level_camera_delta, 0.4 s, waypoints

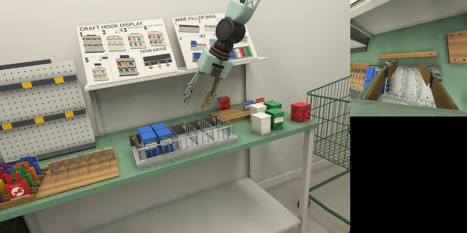R 64 263 958, -45 85 26, 89 40 22, 82. Base. Camera 425, -4 32 95, 99 12 0

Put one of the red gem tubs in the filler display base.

R567514570526511500500 B500500500
